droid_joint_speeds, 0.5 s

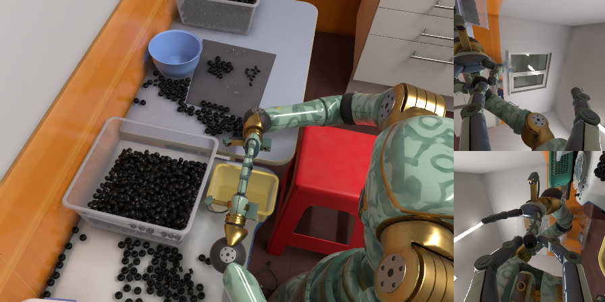R joints 21 45 -25 108 -31 63 -90, 341 -76 875, -6 96 26, -4 25 -97, 13, tips 0 -12 96, 0 12 97. L joints 31 31 -41 115 142 -38 93, 341 -43 922, 0 -93 37, 0 37 93, 83, tips 0 50 96, 0 -50 97. Torso joints 251. Camera 290 451 1604, 11 -60 -79, -97 -22 3

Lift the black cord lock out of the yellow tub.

[0.00, 0.00, 0.00, 0.00, 0.00, 0.00, 0.00, 1.00, 0.000, 0.024, -0.014, 0.000, -0.035, -0.022, 0.00, 0.00, 0.00, 0.00, 0.00, 0.00, 0.00, 0.00, 0.000, 0.000, 0.000, 0.000, 0.000, 0.000, 0.000]
